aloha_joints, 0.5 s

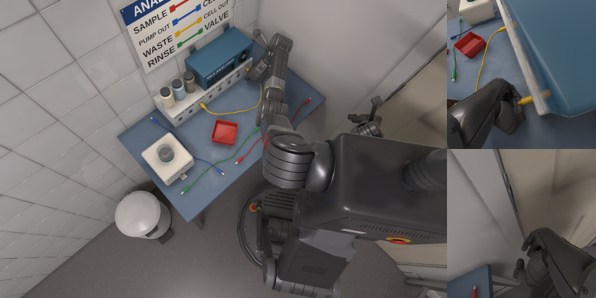R joints 13 13 -56 130 -34 -115 132, 362 -81 130, 64 30 -71, 25 -95 -17, 9, tips 17 30 106, 18 64 107, 6 44 74, -10 40 66, -22 39 60. L joints 45 4 -4 52 -18 -103 153, 569 331 21, 45 10 -89, 79 -52 34, 0, tips 16 -44 104, 19 -53 106, 7 -45 63, -10 -43 56, -22 -42 51. Torso joints 370. Base. Camera -196 338 958, 37 6 -93, 18 -98 1
[0.778, 0.071, -0.069, 0.912, -0.313, -1.794, 2.664, 0.00, 0.016, -0.044, 0.104, 0.019, -0.053, 0.106, 0.007, -0.045, 0.063, -0.010, -0.043, 0.056, -0.022, -0.042, 0.051, 0.221, 0.218, -0.970, 2.269, -0.589, -2.007, 2.303, 0.09, 0.017, 0.030, 0.106, 0.018, 0.064, 0.107, 0.006, 0.044, 0.074, -0.010, 0.040, 0.066, -0.022, 0.039, 0.060, 0.370, 0.000, 0.000, 0.000]

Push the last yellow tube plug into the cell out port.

[0.776, 0.071, -0.071, 0.917, -0.313, -1.797, 2.664, 0.13, 0.017, -0.029, 0.106, 0.017, -0.067, 0.108, 0.007, -0.043, 0.075, -0.010, -0.041, 0.063, -0.021, -0.040, 0.058, 0.221, 0.218, -0.970, 2.268, -0.589, -2.007, 2.303, 0.10, 0.017, 0.030, 0.106, 0.018, 0.064, 0.107, 0.006, 0.044, 0.075, -0.010, 0.040, 0.065, -0.021, 0.039, 0.060, 0.370, 0.000, 0.000, 0.000]
